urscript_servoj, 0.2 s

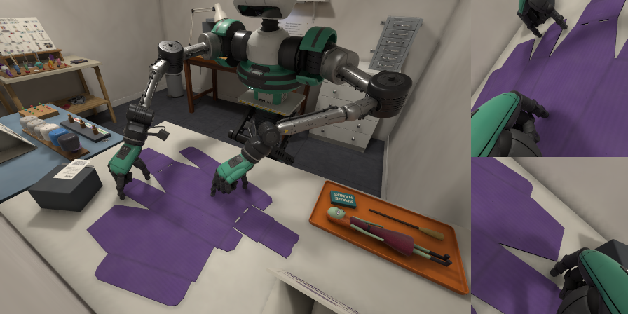R joints 98 13 -110 52 78 -44 43, 710 -67 796, -5 0 -100, 99 12 -5, 57, tips 15 -2 124, 15 95 126, 6 44 74, -10 40 66, -21 39 59. L joints 91 60 -99 106 68 -39 20, 540 172 795, 1 -1 -100, -82 57 -1, 63, tips 18 8 123, 15 -97 126, 6 -43 74, -10 -40 66, -21 -39 59. Torso joints 199. Base. Camera 917 463 1272, -66 -47 -59, -59 80 3
servoj([1.7040, 0.2343, -1.9200, 0.9046, 1.3527, -0.7678, 0.7546]) # right
rq_move(105) # right
set_thumb([0.015, -0.002, 0.124]) # right
set_index([0.015, 0.095, 0.126]) # right
set_middle([0.006, 0.044, 0.074]) # right
set_ring([-0.010, 0.040, 0.066]) # right
set_little([-0.021, 0.039, 0.059]) # right
servoj([1.5815, 1.0460, -1.7265, 1.8487, 1.1864, -0.6720, 0.3445]) # left
rq_move(87) # left
set_thumb([0.018, 0.008, 0.123]) # left
set_index([0.015, -0.097, 0.126]) # left
set_middle([0.006, -0.043, 0.074]) # left
set_ring([-0.010, -0.040, 0.066]) # left
set_little([-0.021, -0.039, 0.059]) # left
set_torso([0.199])
set_base([0.000, 0.000, 0.0000])

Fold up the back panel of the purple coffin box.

servoj([1.6884, 0.2154, -1.9121, 0.8626, 1.3802, -0.7805, 0.7147]) # right
set_thumb([0.015, 0.000, 0.124]) # right
set_index([0.015, 0.094, 0.125]) # right
set_little([-0.021, 0.039, 0.060]) # right
servoj([1.5790, 1.0352, -1.7311, 1.8331, 1.1947, -0.6805, 0.3392]) # left
rq_move(90) # left
set_index([0.015, -0.095, 0.126]) # left
set_middle([0.006, -0.044, 0.075]) # left
set_ring([-0.010, -0.041, 0.066]) # left
set_base([0.000, 0.000, 0.0002])
